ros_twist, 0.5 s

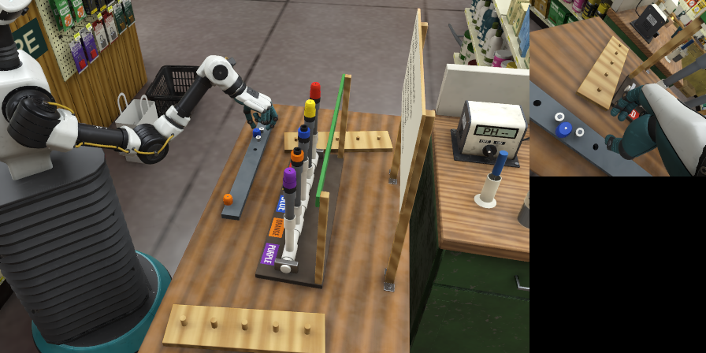R 633 -238 103, 2 -2 -100, 82 -57 3, 30, tips 15 24 124, 24 69 125, 6 69 125, -10 40 66, -21 39 60. Base. Camera 89 -1279 906, 35 67 -65, 87 -49 -3

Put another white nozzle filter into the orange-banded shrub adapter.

twist: {linear: {x: 0.013, y: 0.058, z: -0.087}, angular: {x: 0.02, y: 0.04, z: 0.04}}
gripper: {position: 0.030}
thumb: {thumb_x: 0.000, thumb_y: 0.000, thumb_z: 0.000}
index: {index_x: 0.000, index_y: 0.000, index_z: 0.000}
middle: {middle_x: 0.000, middle_y: 0.000, middle_z: 0.000}
ring: {ring_x: 0.000, ring_y: 0.000, ring_z: 0.000}
little: {little_x: 0.000, little_y: 0.000, little_z: 0.000}
cmd_vel: {linear: {x: 0.000, y: 0.000}, angular: {z: 0.000}}
